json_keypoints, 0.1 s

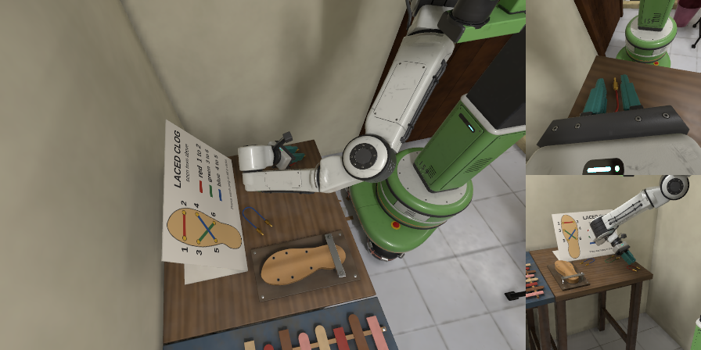R 617 -6 58, -73 -36 -59, -44 90 0, 28. Base. Camera 772 520 790, -2 -53 -85, -98 16 -7
{"arm": {"points": [704.1, 36.6, 128.2, 627.5, -27.7, 57.7, 606.2, 15.7, 57.7]}, "base": [0.0, 0.0, 0.000]}

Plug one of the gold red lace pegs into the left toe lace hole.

{"arm": {"points": [697.0, 32.7, 112.7, 620.6, -31.8, 42.1, 599.3, 11.7, 42.1]}, "base": [0.1, 0.0, 0.000]}
